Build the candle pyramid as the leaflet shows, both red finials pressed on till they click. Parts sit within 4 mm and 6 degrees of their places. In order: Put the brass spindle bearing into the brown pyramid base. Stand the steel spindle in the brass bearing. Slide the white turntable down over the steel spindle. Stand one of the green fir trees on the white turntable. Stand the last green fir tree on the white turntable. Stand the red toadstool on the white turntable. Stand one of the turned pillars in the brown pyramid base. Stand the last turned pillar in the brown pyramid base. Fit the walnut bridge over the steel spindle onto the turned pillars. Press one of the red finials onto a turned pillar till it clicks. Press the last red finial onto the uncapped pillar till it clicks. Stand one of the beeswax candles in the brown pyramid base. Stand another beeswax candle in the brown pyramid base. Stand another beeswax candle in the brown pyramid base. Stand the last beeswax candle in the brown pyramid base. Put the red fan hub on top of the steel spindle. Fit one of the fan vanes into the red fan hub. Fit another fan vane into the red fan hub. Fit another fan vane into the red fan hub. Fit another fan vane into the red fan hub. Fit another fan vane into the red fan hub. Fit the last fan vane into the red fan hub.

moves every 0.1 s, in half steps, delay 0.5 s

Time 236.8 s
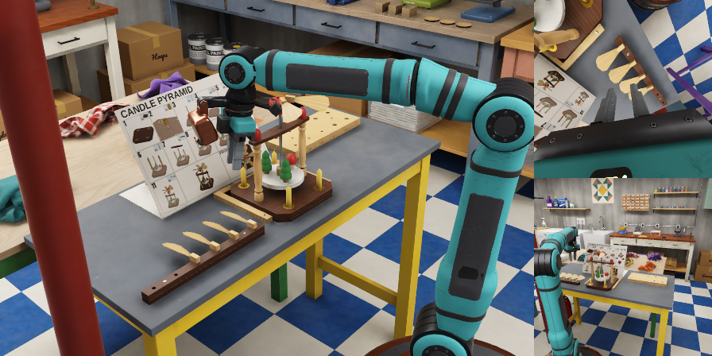C529 R474676580486599497532501405026

R470540448500544504500
R470540448500546504500
R470540450499546504500
R470540449499544504500
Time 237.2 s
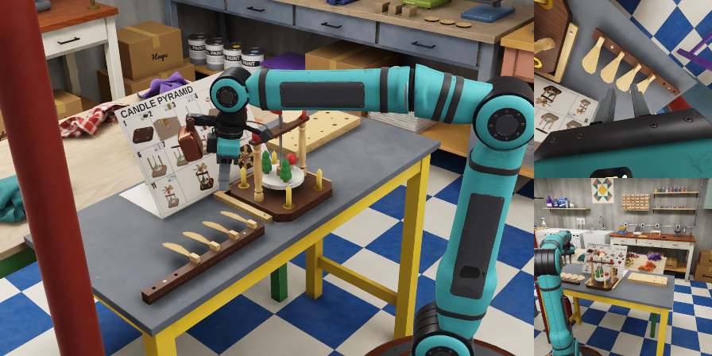C529 R467684569484599501499501400026

R473540452499544504500
R474542454501544504500
R480540463501540502500
R486538471501536502503
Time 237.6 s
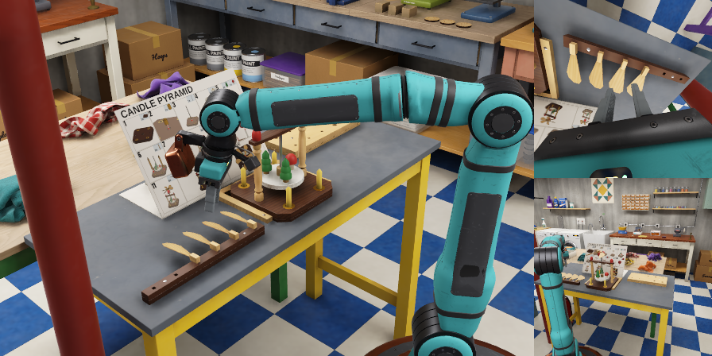C529 R461692560483598506470501405029

R492530484499526503500
R498522491500518503500
R502512499500510500500
R503508500500508500500
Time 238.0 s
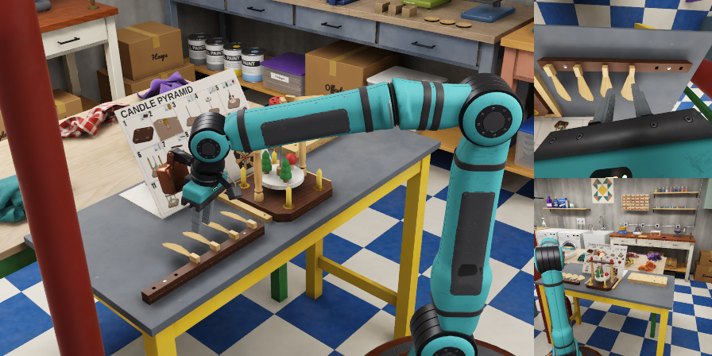C529 R456699552483598511448500415029

hold
hold
hold
hold
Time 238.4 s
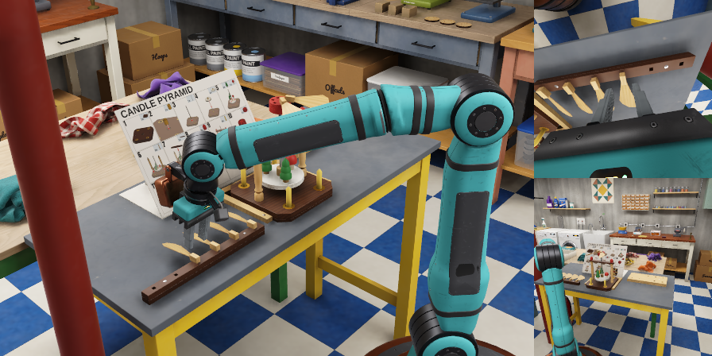C529 R454705549484598514434500425032

hold
hold
hold
hold
R497516506497500497500
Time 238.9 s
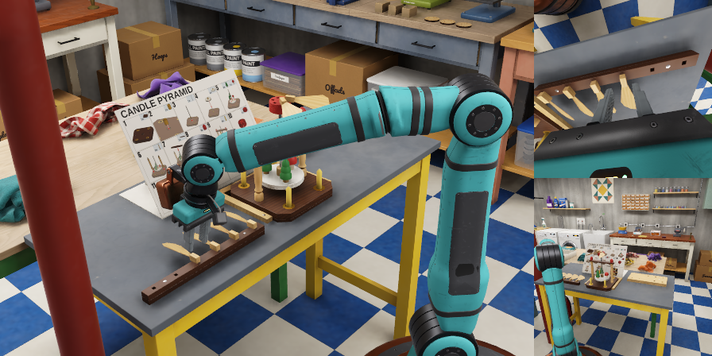C529 R454706550485598514433500426032

R493534507495500494500
R491544508
R494538505
R500524503499502501500
R501516501
R501506501
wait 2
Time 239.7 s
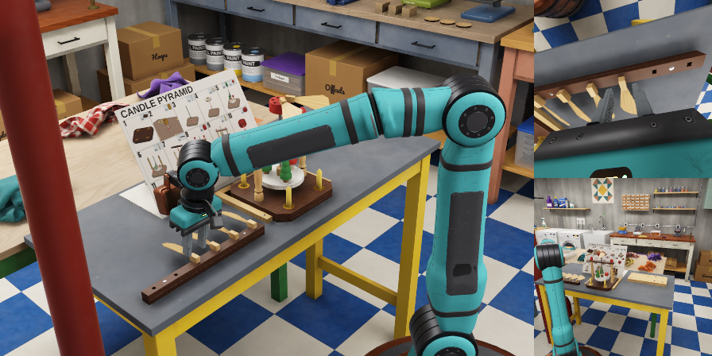C529 R452713551487599512433500426032

R503498500500500500467
hold
hold
hold
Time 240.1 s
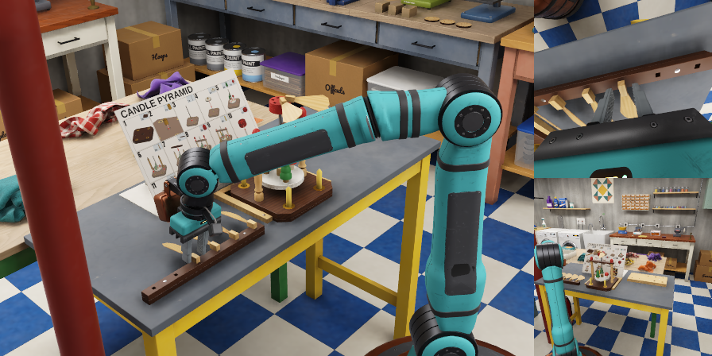C529 R452715551487599511432499427032

R503486500
R501468501
R503442503500502500500
R503420503500508500500
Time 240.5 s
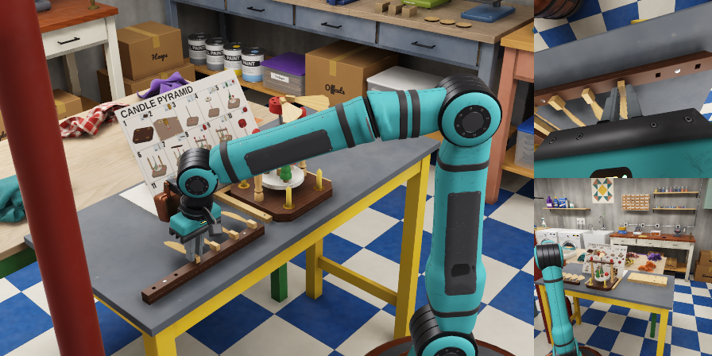C529 R452715551487599511432499427012

R504404502501516499500
R503388500503526500500
R506378503503532500500
R507374507503536500500
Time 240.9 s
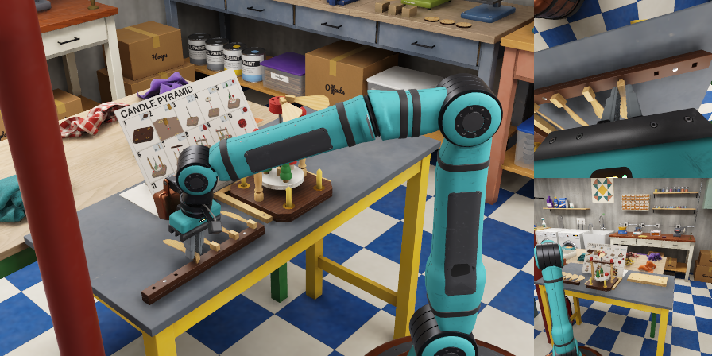C529 R452711551487599511432499427011

R515378520501538498500
R523384536501540498500
R538396557500542500500
R550412575502540501500
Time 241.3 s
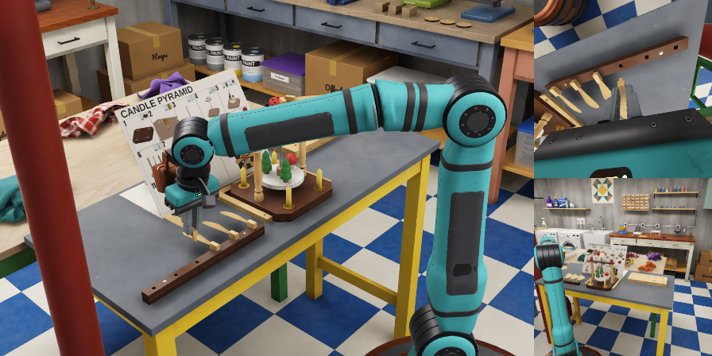C529 R452692551489598514422500437011

R559430588503538499500
R562442596503536499500
R563450600503536499500
R565450603502536499500
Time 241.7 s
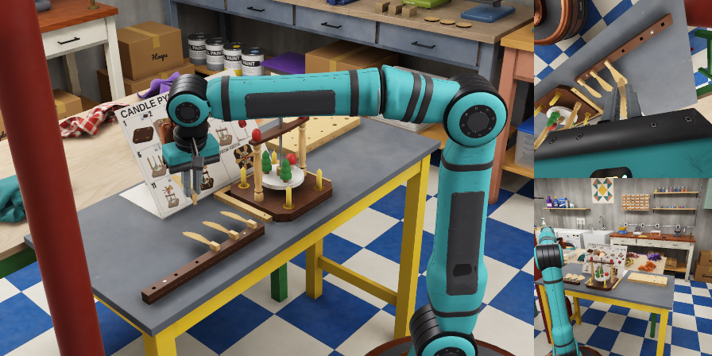C529 R456671557493598516409500458011

R566452602502536498500
R565452602502536498500
R567452601502534500500
R566452601504534500500
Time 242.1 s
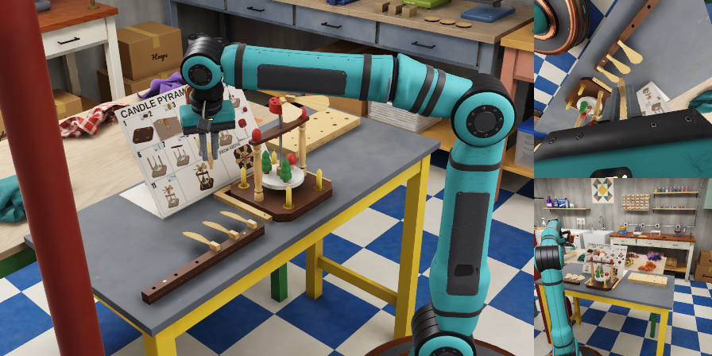C529 R466659574497598518402500481011

R566452602504536500500
R566452602502536500500
R564452602502536498500
R564452601502534500500
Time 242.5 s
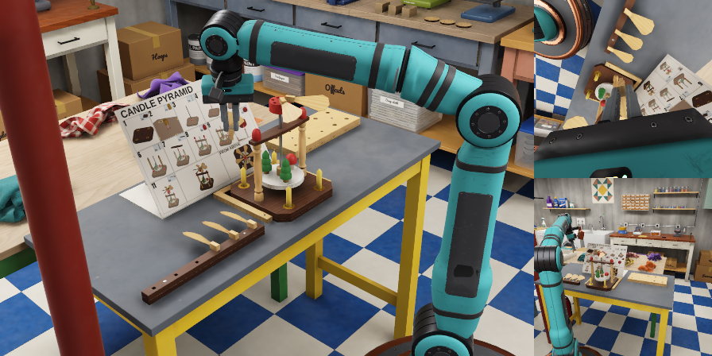C529 R478650592501598519400501504011

R565454601502536499500
R565454601502536499500
R563464598502538499500
R558480592504538498500
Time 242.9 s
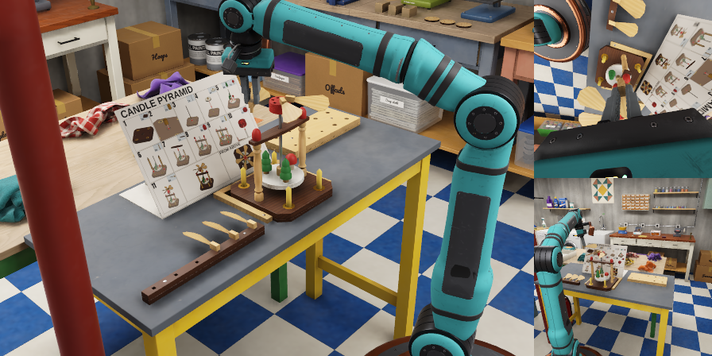C529 R491641613506598518404500529011

R549500573504534498500
R531520546502528499500
R516536523502520499500
R506548508502516499500
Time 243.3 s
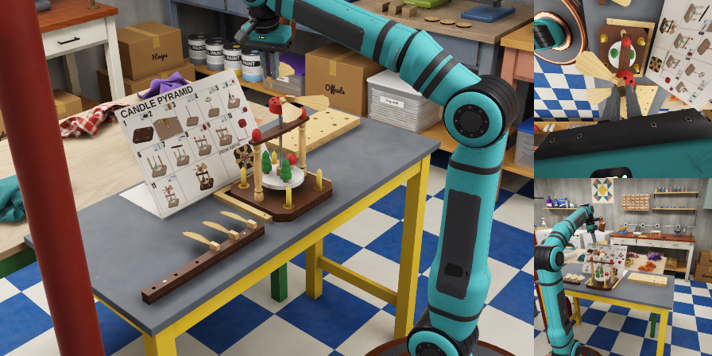C529 R502633631510598517414500550011

R503548500500510500500
R500542497500506500500
R501530499
R501520499
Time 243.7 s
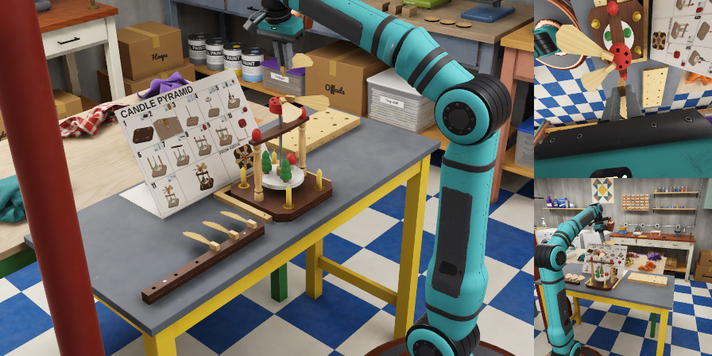C529 R508637640513598516424500564011

R501512499
hold
hold
hold
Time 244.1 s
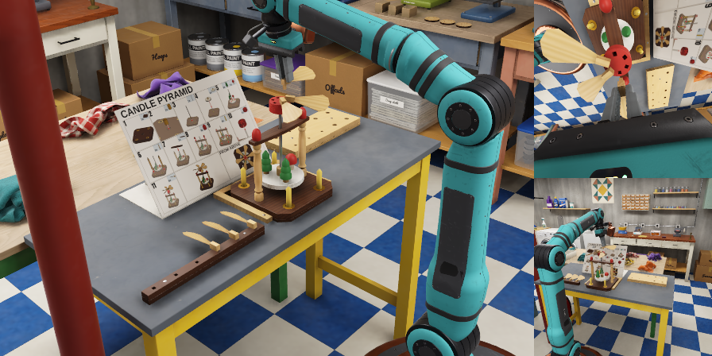C529 R508644640514598515426500567011

hold
hold
hold
hold
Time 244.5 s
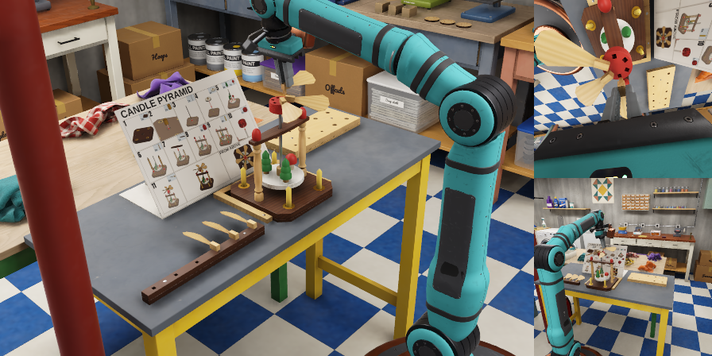C529 R507646639514598515426500567011

hold
R502498496
hold
hold
R501498499
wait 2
R503502497503500506500
R504506496505498509500
R507510496507498510500
R506512497507498507500
R501514499
R501514499
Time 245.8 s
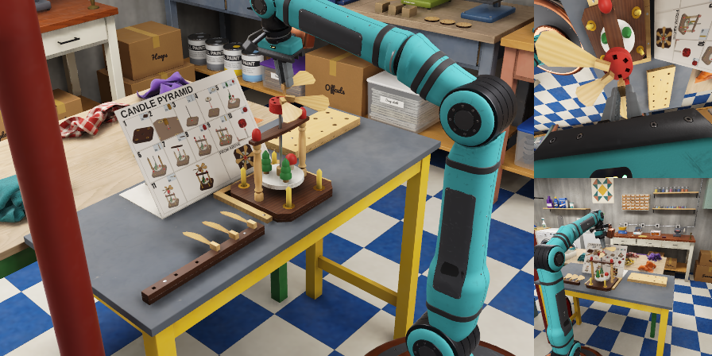C529 R507646639513598516426499567011

hold
hold
hold
R499504499499500499500
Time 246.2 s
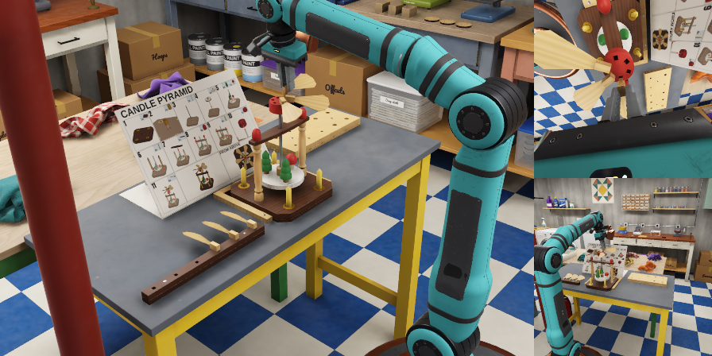C529 R508649639508598519426493566011

R497510500496498496500
R496512501
R499508501496498496500
hold
R502500499499498498510
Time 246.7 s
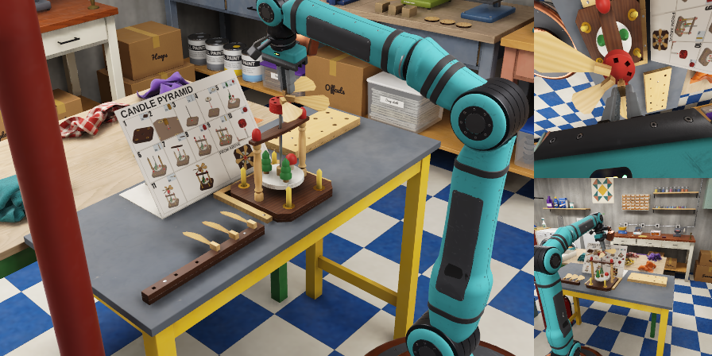C529 R508650639508598519425493566011

R502500499500500500504
R502496499
R499476496
R498454491500498500500
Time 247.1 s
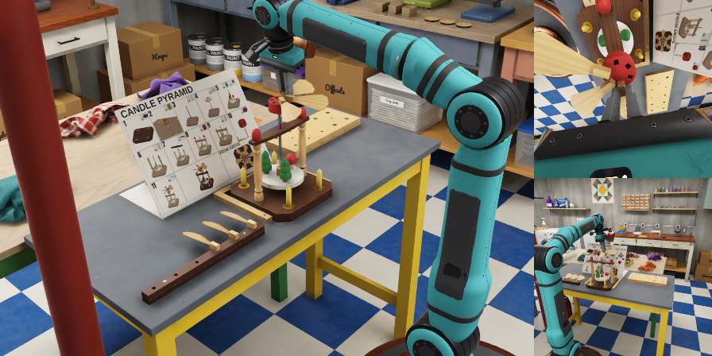C529 R507652639511598517425497566013

R496442490500496500500
R498444491500492500500
R495458488500486500500
R491474479500480500500
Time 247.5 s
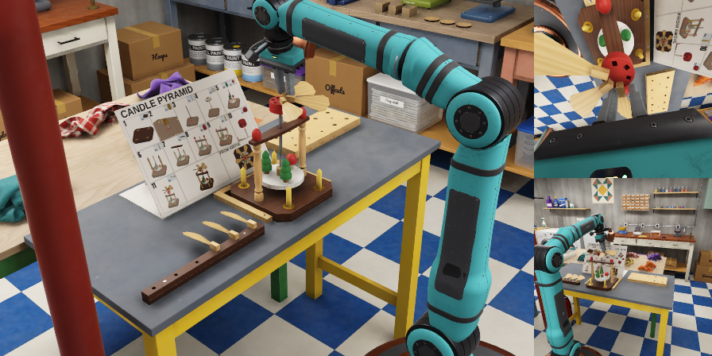C529 R507651639511598517425497566021

R478496456500472500500
R465516432502464499504
R454536413502458499500
R450548402502456499500
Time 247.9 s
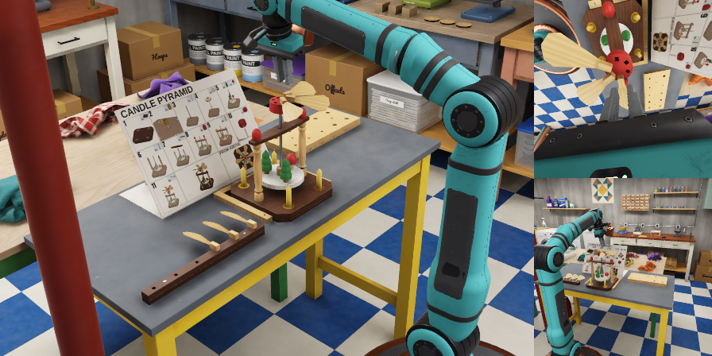C529 R506641637510598518420497561015

R449556400500456500500
R446560399500456500504
R446560398498456501500
R447558396498454500500
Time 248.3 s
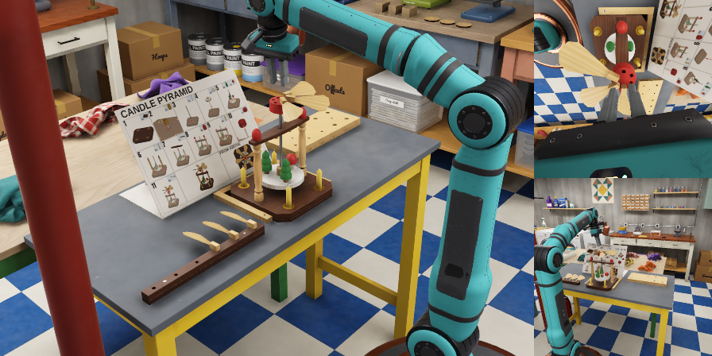C529 R500644627507598520410497544019

R447558398498454500500
R447558397500454500504
R445560397500456500500
R447560397498456500500
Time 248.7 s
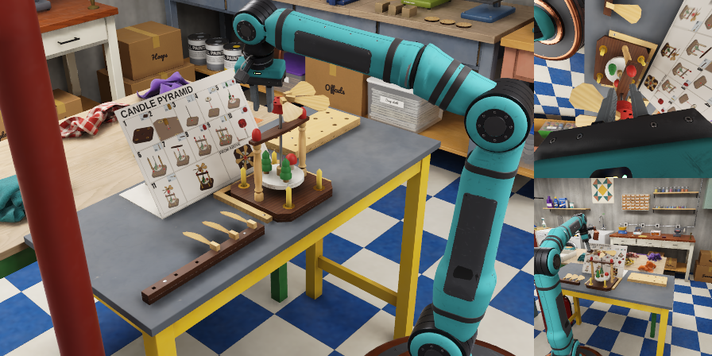C529 R489656607502598522401499514023

R448560397498456500500
R448560399498456502504
R452566407498456501500
R458574418497456501500
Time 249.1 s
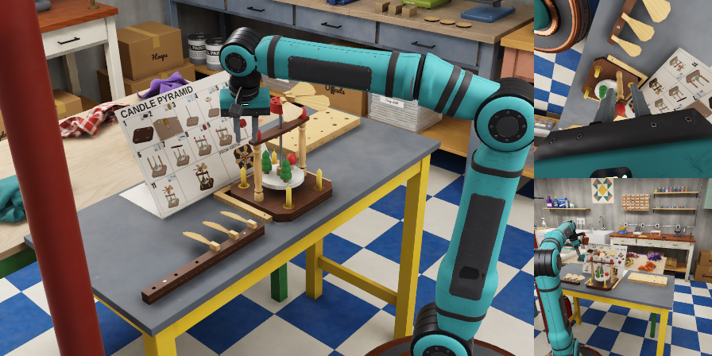C529 R479667588496597522401500485027

R466584436498454499500
R474592449498456499500
R485592467497460501500
R491586481499466502500
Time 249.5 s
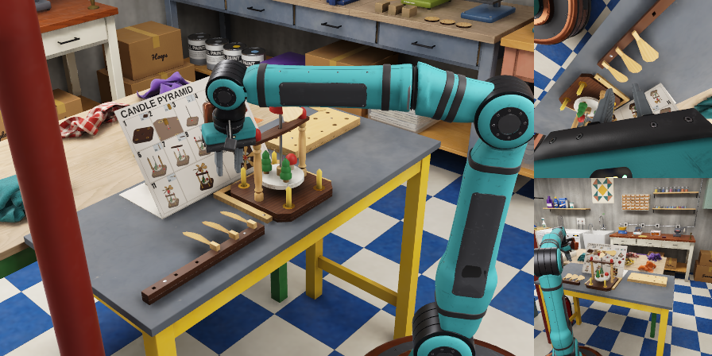C529 R469679570491598520409500458031

R498566493499474502500
R500548497499482501500
R503528500499490501500
R503518500499494501500
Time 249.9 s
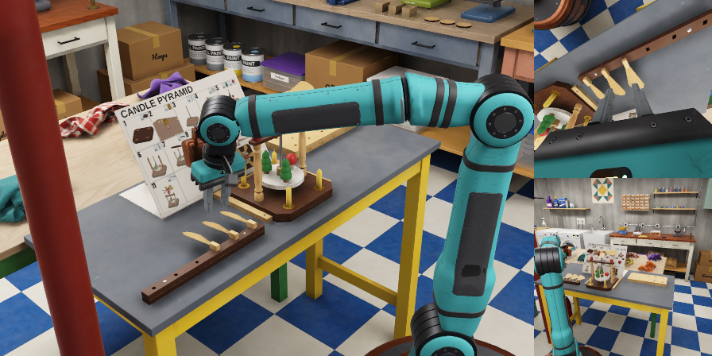C529 R465694562488598517422501437031

hold
R501500499500498500500
R503498500
hold
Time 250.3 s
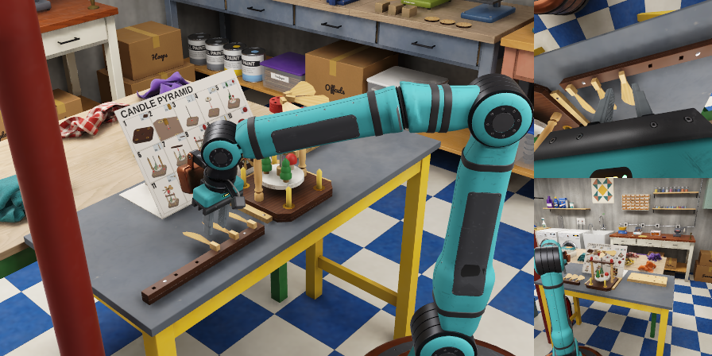C529 R464705561485598514431500427031

hold
hold
hold
R503496500
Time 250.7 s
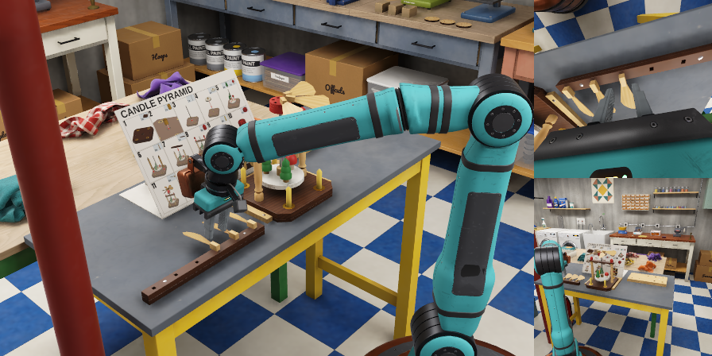C529 R464706561485598514432500426031

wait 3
R498518504499500499500
R495536507496500496500
R493546507
R494538505497500497500
R498526504
R501516501
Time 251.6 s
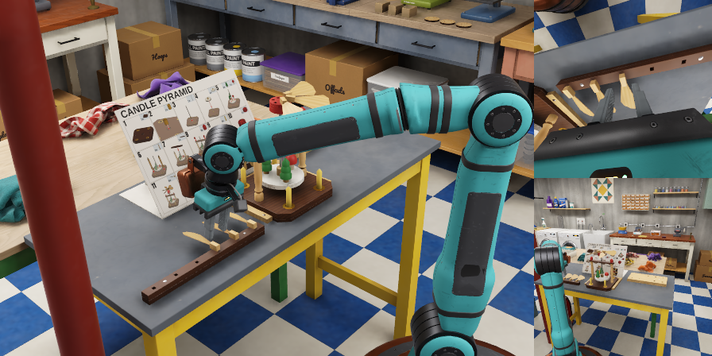C529 R464706561485598514432500426031

hold
hold
hold
R501498501500500500469
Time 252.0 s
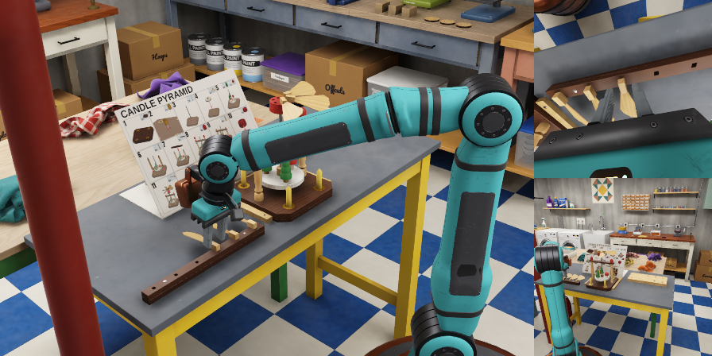C529 R463714562487598512432500426031

hold
hold
hold
R503486500
R503466500
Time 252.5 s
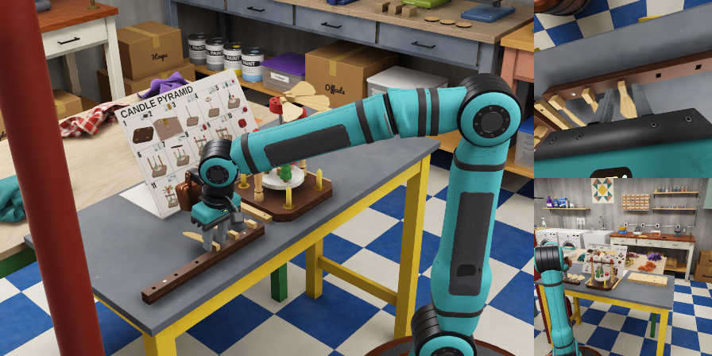C529 R463715562487598512432500426023

R501446501500498500500
R503436503501494501500
R503442503500488500500
R505450506500484500500
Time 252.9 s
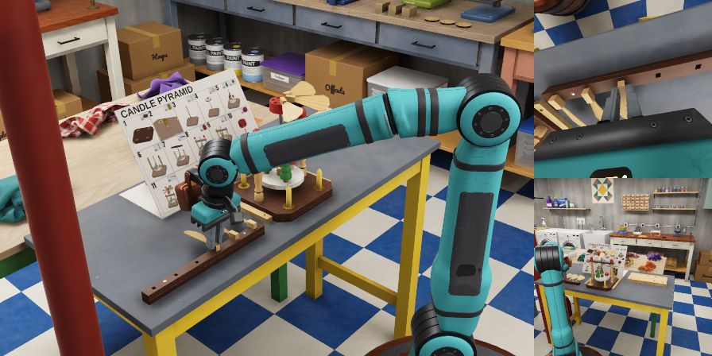C529 R463715562487598512432500426012

R513448518500478500500
R520438535500468503500
R530426553500462503500
R536424565499456503500
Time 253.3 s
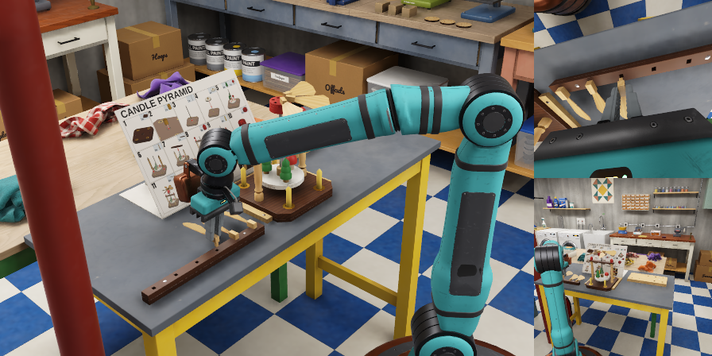C529 R463707563487598512434500425011

R539424572501456502500
R541426576501454502500
R541424576501456502500
R542426575500454500500
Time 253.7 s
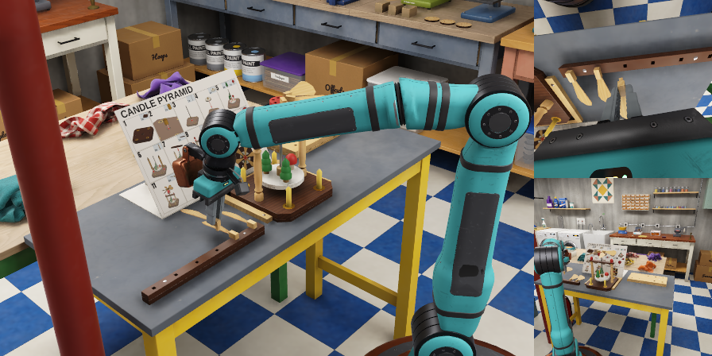C529 R465695568484598508450499413011

R543426576500454500500
R541426577500454500500
R542426575500456502500
R543426574502456500500
